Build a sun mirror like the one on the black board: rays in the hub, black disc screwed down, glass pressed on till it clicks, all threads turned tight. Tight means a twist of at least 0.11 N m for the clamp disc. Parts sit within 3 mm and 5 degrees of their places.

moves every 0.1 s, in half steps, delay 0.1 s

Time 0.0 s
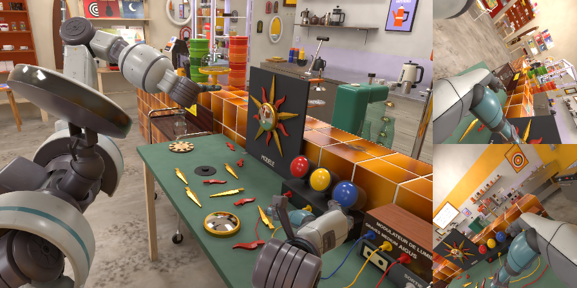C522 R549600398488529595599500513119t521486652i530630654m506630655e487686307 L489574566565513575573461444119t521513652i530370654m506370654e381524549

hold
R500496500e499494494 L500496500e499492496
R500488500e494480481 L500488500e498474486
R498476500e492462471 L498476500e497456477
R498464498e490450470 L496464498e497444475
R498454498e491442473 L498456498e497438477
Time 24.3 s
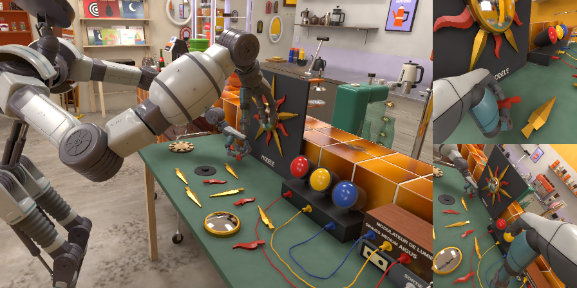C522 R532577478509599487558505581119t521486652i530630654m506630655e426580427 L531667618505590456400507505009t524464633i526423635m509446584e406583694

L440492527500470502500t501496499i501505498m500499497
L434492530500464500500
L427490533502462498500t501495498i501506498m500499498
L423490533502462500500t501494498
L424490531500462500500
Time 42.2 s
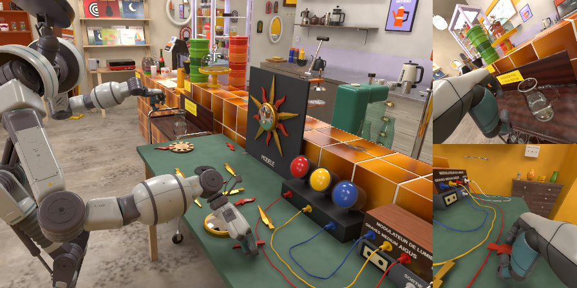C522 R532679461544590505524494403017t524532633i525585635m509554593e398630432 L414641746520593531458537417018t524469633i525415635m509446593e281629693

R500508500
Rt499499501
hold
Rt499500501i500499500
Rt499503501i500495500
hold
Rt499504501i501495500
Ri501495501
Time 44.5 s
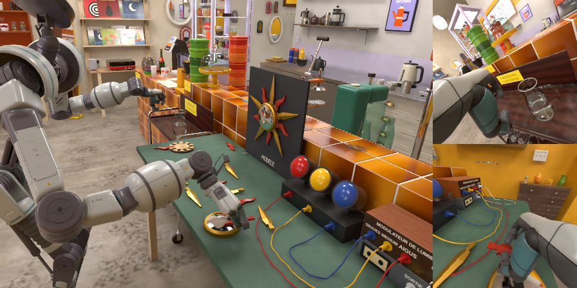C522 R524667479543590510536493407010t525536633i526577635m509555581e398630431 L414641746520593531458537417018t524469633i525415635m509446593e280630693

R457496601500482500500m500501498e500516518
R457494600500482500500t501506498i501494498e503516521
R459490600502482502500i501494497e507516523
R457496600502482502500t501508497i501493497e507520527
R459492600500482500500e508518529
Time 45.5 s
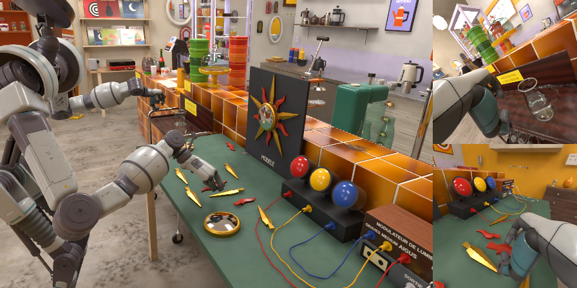C522 R501663532537590523564494423010t525536633i527577636m509556579e401639445 L414641746520593531458537417018t524469633i525415635m509446593e281630693

R459500600500482500500e514520548
R459500600500482500500e514520548
R457502600502482500500e514518550
R459500600502482500500e514518552
R460502598500482500500e513518556
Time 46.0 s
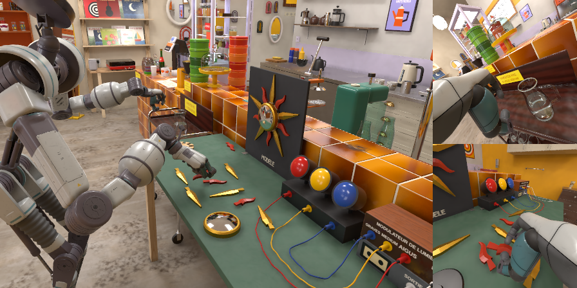C522 R489663559534590529575493434010t525536633i527577636m509555581e405644457 L414641746520593531458537417018t524469633i525415635m509446593e281630693

R457504600500482502500e511516558
R457504600500482502500e511514558
R459504600502482500500e511514560
R459508600502482500500e511516560
R459506600500482500500e510512562
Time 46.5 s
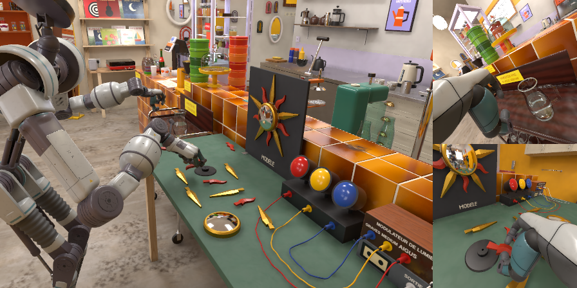C522 R478664586528590534585493447010t525536633i527577636m509555581e408648473 L414642746520593531458537417018t524469633i525415635m509446593e281629693

R459506600500482500500e508510564
R457506600500482500500e506508563
R457508600502482500500e504508563
R459506600502482500500i500497499m500500501e504506565
R460508598500480500500t501504498e504504567
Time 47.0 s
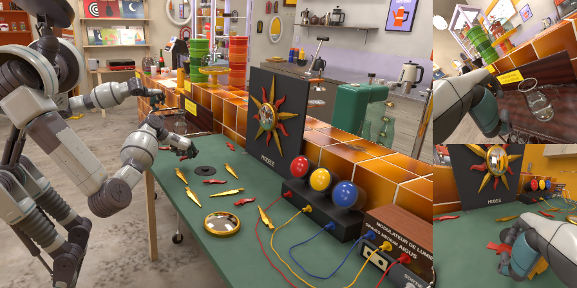C522 R467666612522590538592493462010t525536633i527577636m509555581e410651490 L414641746520593531458537417018t524469633i525415635m509446593e281629693

R459508600500480500500e504502567
R460508596502482500500t501505498i501496498m500500499e502500567
R463506588502484502500i501495498m500501498e501500561
R469508571500488500500t500506498e500500550
R480516544500492500500t500507498i501494498m500501498
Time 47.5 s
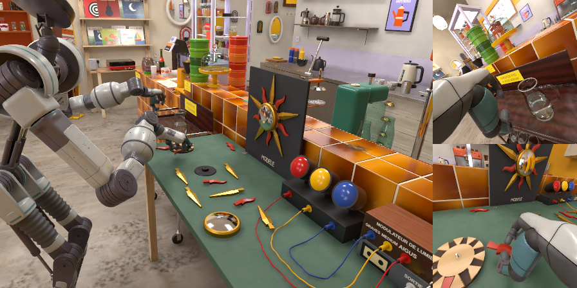C522 R456668637516590541597494477010t526536633i527577636m509555580e411652508 L414642747520593531458537417018t524469633i525415635m509446593e281629693

R491524521502496500500t500507497i501493497
R498522504i501494498
R500514500t500504498i500496498
Rt500503499i500497499m500499501
hold
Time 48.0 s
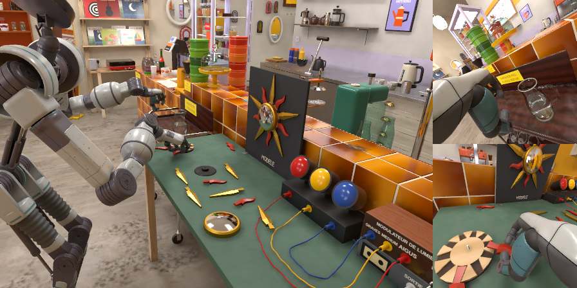C522 R454672641515590542598494479010t525536633i526577636m509556579e410653512 L414641746520593531458537417018t524469633i525415635m509446593e281630693

Rm500499502
R500500498
hold
hold
hold
R498504504500494500500
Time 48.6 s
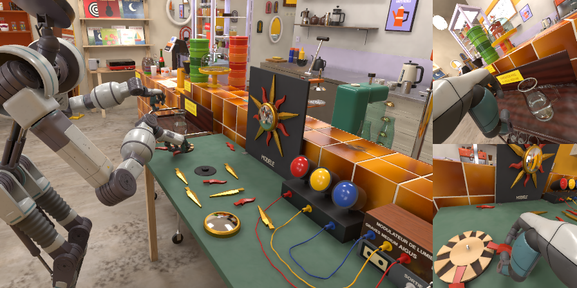C522 R454672641515590542598494479010t525536633i526577636m509555581e409653512 L414641746520593531458537417018t524469633i525415635m509446593e280630693

R495508507500490502500
R493512509498488502500
R493514511498488502500
R495516507500490502500e507494493
R497518506500494502500
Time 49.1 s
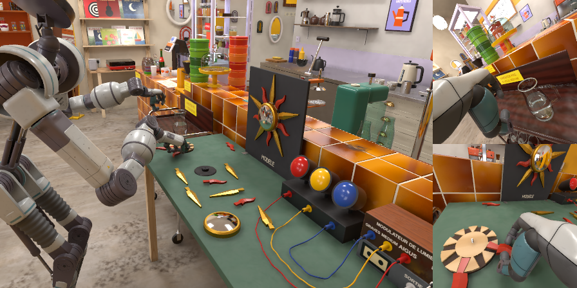C522 R453675643510590542599494488010t525536633i526577636m509555581e410652511 L414641746520593531458537417018t524469633i525415635m509446593e280630693

R500516502
R500512502
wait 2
Rm500500501
R500502500
Rt501504499i501496498
Rt501505499i501495498m500501499
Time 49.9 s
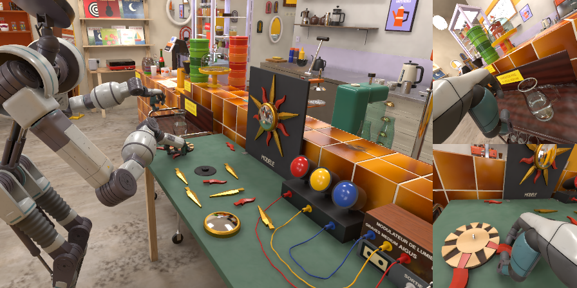C522 R452678644509590542599495490009t526536633i526577636m509555582e410652510 L414641746520593531458537417018t524469633i525415635m509446593e280630693

Rt500506498i501494497m500501498
hold
Rt500505498i501495498
Rt500502500i500498500m500500501
Rt500499500i500501500
hold
Rt500499500i500501500
Rt500498500i500501500
Rt500496500i500503500
Rt500493500i499509499m500499504
Rt499493501i499507499m500499506
Rm500499509
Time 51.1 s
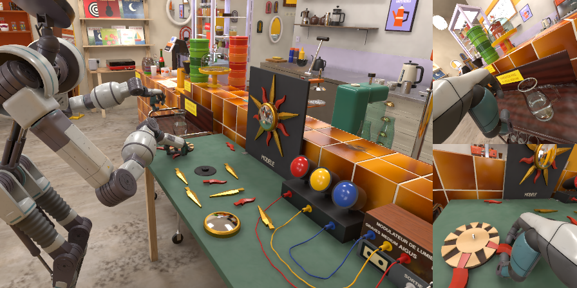C522 R452678644509590542599495490017t526531633i526582636m509556582e410652510 L414641746520593531458537417018t524469633i525415635m509446593e280630693

Rt498497500
Ri500499500m500500505
R500498502t498499500m500500503
R500486500t498500500
R502470498t499501500
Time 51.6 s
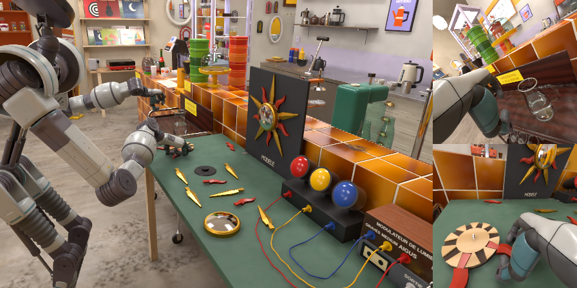C522 R452678644509590542599495490023t524527633i525586635m509555592e410652510 L414641746520593531458537417018t524469633i525415635m509446593e280630693

R508452485500504500500t500503500e515490496
R518444468500510500500t501504500e518488488
R534456438500520500500e510492471
R547476415500526500500e501500458
R552486404500530500500e496502451
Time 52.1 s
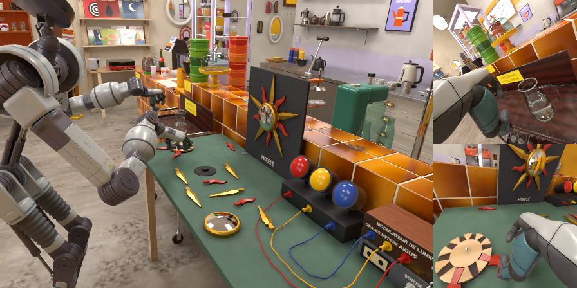C522 R456667637512590541598495482019t524530633i525585635m509554592e413650508 L414641747520593531458537417018t524469633i525415635m509446593e280629693

R553488402500532498500e498502453
R554486404500532498500e497498455
R554490404498532500500e497500457
R556490404498532500500e499496460
R555494402498532500500e497498459
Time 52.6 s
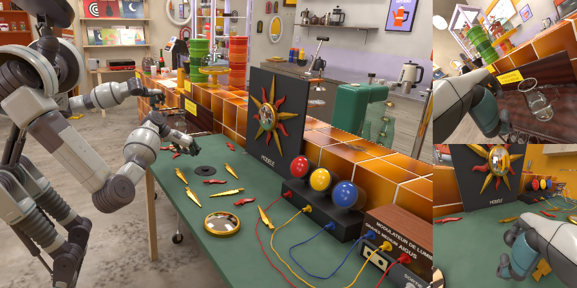C522 R471663612523590537590495456019t524531633i525585635m509554592e412650495 L414641746520593531458537417018t524469633i525415635m509446593e280629693

R555496402498532498500e497498461
R554500404500532498500e497498463
R555504402500532500500e496496465
R554504404498532500500e496494467
R554506404498532498500e496494469
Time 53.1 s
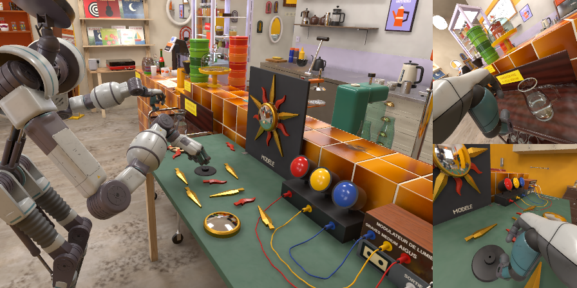C522 R486662586533590529574495432019t524531633i525585635m509554592e411650484 L414641746520593531458537417018t524469633i525415635m509446593e280630693

R556510404498532498500e498496471
R554512404498532500500e497496473
R554512406498530500500e499494478
R549510415498528498500e500494480
R542510425498524500500e502494484
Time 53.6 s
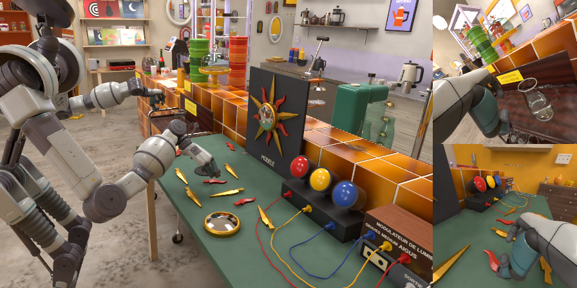C522 R501665560540590518552494415019t524531633i525585635m509554592e410648477 L414641746520593531458537417018t524469633i525415635m509446593e280629693

R531506445500518500500e501496490
R523502465500514498500e503496494
R511506479e502498498
R508502487498504500500
hold
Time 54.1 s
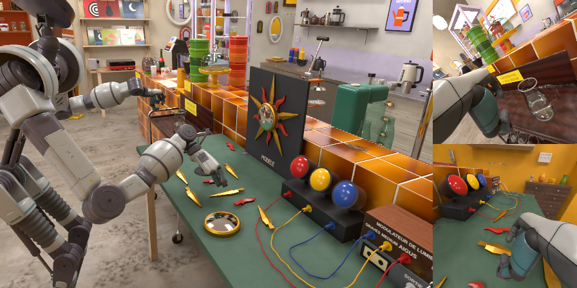C522 R508667546543590512538494408019t524531633i525585635m509554592e410647474 L414642746520593531458537417018t524469633i525415635m509446593e280630693

hold
hold
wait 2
R506510497
R515522494
R521538491
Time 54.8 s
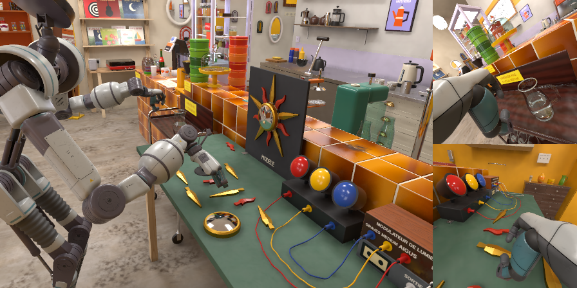C522 R509667545543590511538493408019t524531633i525585635m509554592e411647474 L414641746520593531458537417018t524469633i525415635m509446593e280630693

R521546491
R513544494
R506532499e494504499
R500520500e498500498
R500512500
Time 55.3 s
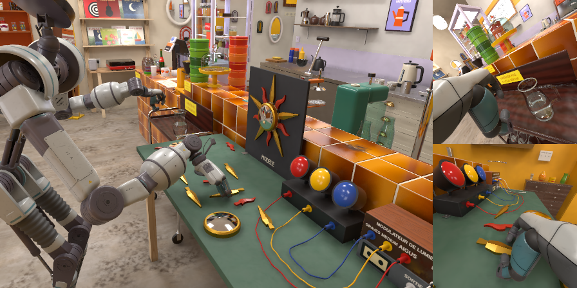C522 R513678544542590511537493408019t524531633i525585635m509554592e409649475 L414641746520593531458537417018t524469633i525415635m509446593e280630693

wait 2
Rt499499501
hold
Ri500499500
Rt499503501i500495500
Rt499504501
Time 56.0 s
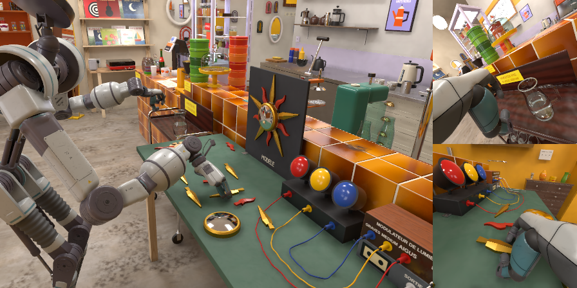C522 R513678544543590511538494408018t525532632i525585635m509554592e409649474 L414642746520593531458537417018t524469633i525415635m509446593e280630693

Ri500495501
Ri500495500
Rt499502500i501495500
Rt499500501i500499500
Rt499500500i500498499
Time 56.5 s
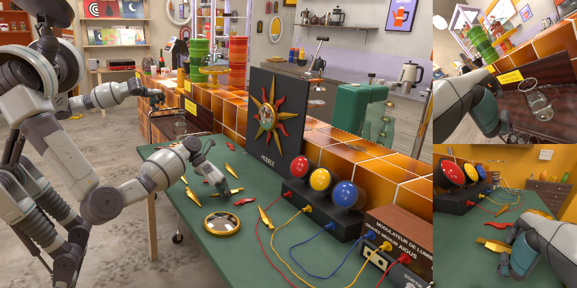C522 R513678544543590511538494408011t525534633i526578636m509554592e409649474 L414641747520593531458537417018t524469633i525415635m509446593e280630693

Rt500503499i501496498m500500496
Rt500506498i501494497
R500504498m500500496
R500490498t499506498i501493497m500500496
R500474500m500500496
R493450511t500505498i501494498m500500496
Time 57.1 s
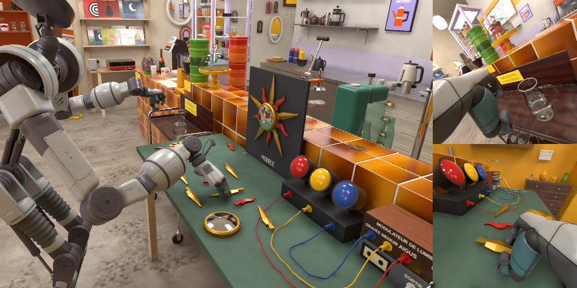C522 R513678544542590511538494408010t525536633i526577635m509555588e409649474 L414642746520593531458537417018t524469633i525415635m509446593e280630693

R481440526500498500500t500503499i501496499m500500496e515490508
R460454549500494500500t500502499m500500496e510498517
R443474571500492500500t500503499e500508530
R431488584500492500500i500495498m500501497e495516542
R431488586500492500500t500504498e495516544
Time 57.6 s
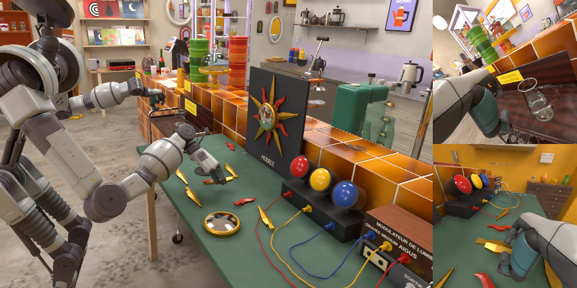C522 R505667553542590513541494409010t525536633i527577635m509555581e411648478 L414641746520593531458537417018t524469633i525415635m509446593e280630693

R429494588500490502500t501505498i501494498m500501498e494516548
R431492586500490500500t501506498i501493498e494514550
R431492586500490500500t501505498i501494498e480524560
R431496586500490502500i501495498e451544583
R431498586500490502500t500502499i501497499e432552592
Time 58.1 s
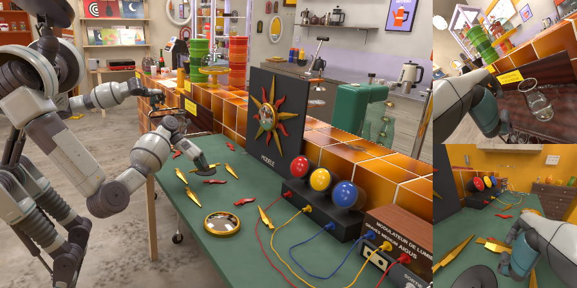C522 R487664576542589516548493413010t525536633i526577636m509556579e408653491 L414641746520593531458537417018t524469633i525415635m509446593e281629693

R429498586500490500500t500503499m500500501e430544590
R431500586500490498500i501496498e440532581
R431504586500490500500t500504498i500495497e446524576
R431506586500490500500t500502499i500497499e453518571
R431506586500492500500e458512565
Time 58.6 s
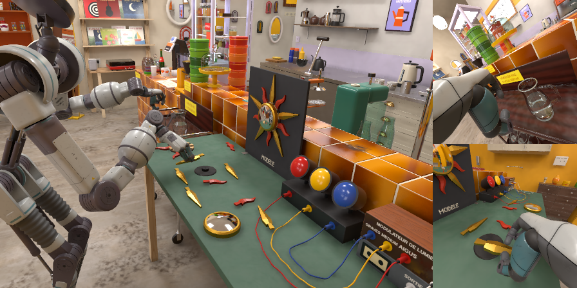C522 R468664599539590520556494417010t525536633i527576636m509556580e392663513 L414641746520593531458537417018t524469633i525415635m509446593e281629693

R431510586500490500500m500499501e460508560
R431512586500490500500t500504499i501496498e465504556
R431514586500490500500e467502554
R431512586500490500500e471500553
R431514584502490500500e473498551
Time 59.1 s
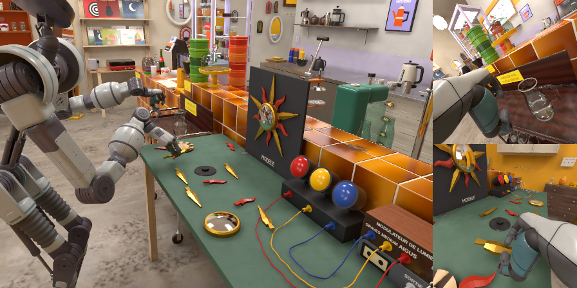C522 R450666621538590523563493422009t525536633i526576636m509555581e382665530 L414641746520593531458537417018t524469633i525415635m509446593e281629693

R431514582502490500500e478496550
R438512575500490500500m500500501e482492546
R450514564500492500500e491490537
R469520540e504492517
R486526518502498502500e516494500
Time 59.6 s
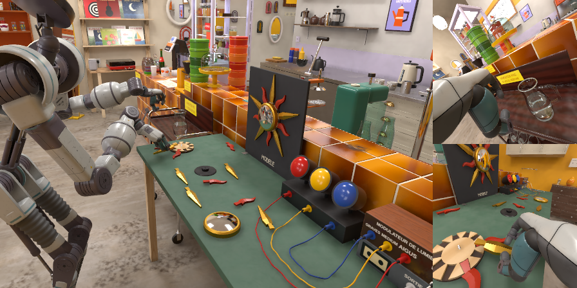C522 R433669642537589525569492428009t525536633i527576636m509555581e377663542 L414641747520593531458537417018t524469633i525415635m509446593e281629693

R496522503t501505498i501495498m500500499e517498490
R500514498e513498492
R500506498t501504499i500496499
hold
Rm500500501
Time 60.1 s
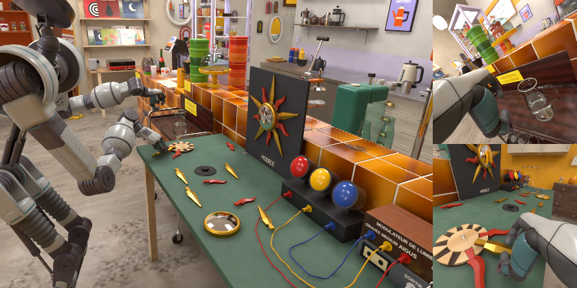C522 R431674644536590526569493428009t525536633i526576636m509555581e380662542 L414641746520593531458537417018t524469633i525415635m509446593e281629693

Ri501496498
hold
hold
R500500500496500498500e491502507
R500500500494502497500e480504514
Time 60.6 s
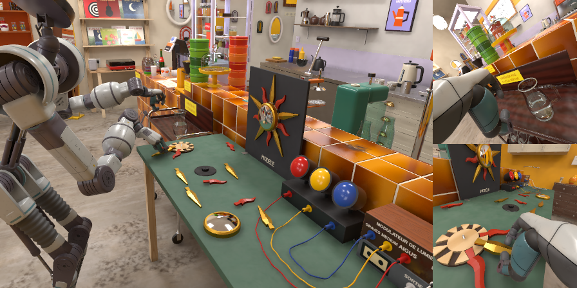C522 R431674644536590526569493428009t525536633i526576636m509555582e380662541 L414641746520593531458537417018t524469633i525415635m509446593e280630693

R500502500493504495500e474504517
R500502500491504495500e476502517
R500508500
R502512502498502498500e504498499
R502514500500500498500e513498494
